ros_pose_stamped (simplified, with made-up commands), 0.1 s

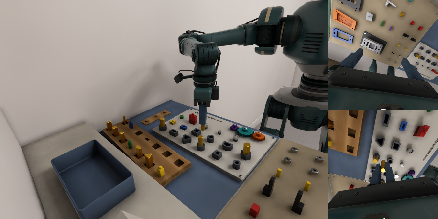R 463 -318 113, 1 -1 -100, -96 -29 -1, 12. L 523 98 271, 0 0 -100, 0 -100 0, 110. Base. Camera 959 -111 420, -72 -53 -44, -56 83 -8
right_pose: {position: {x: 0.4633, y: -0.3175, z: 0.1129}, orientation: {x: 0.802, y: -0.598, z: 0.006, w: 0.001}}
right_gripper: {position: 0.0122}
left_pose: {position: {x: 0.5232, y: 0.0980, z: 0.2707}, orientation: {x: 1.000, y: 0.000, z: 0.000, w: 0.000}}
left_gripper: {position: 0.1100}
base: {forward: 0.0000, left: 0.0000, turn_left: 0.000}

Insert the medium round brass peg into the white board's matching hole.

right_pose: {position: {x: 0.4372, y: -0.3004, z: 0.0909}, orientation: {x: 0.801, y: -0.598, z: 0.000, w: 0.001}}
right_gripper: {position: 0.0064}
left_pose: {position: {x: 0.5234, y: 0.0980, z: 0.2706}, orientation: {x: 1.000, y: 0.000, z: 0.000, w: 0.000}}
base: {forward: -0.0002, left: 0.0000, turn_left: 0.000}
